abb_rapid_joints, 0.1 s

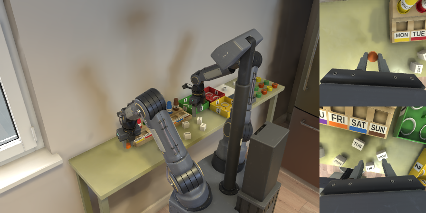R joints 28 11 20 112 -28 58 -3, 383 -316 93, 0 0 -100, 16 -99 0, 51. L joints -24 26 -14 107 -20 38 6, 481 138 84, 25 -7 -97, -30 -95 0, 27. Torso joints 491. Camera -459 908 1053, 58 -62 -53, -74 -67 -2
T_ROB_R: MoveAbsJ [28.2,11.2,19.8,111.6,-28.2,57.6,-2.7], vmax, fine, tool0;
T_ROB_R: g_MoveTo 50.9;
T_ROB_L: MoveAbsJ [-24.0,25.7,-13.8,107.4,-19.7,37.9,6.4], vmax, fine, tool0;
T_ROB_L: g_MoveTo 26.9;
Set_torso [491.1];

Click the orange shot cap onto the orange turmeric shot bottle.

T_ROB_R: MoveAbsJ [30.3,7.4,18.8,121.0,-28.6,51.1,-6.7], vmax, fine, tool0;
T_ROB_L: MoveAbsJ [-29.4,30.2,-12.5,101.7,-19.4,41.4,11.5], vmax, fine, tool0;
T_ROB_L: g_MoveTo 0.0;
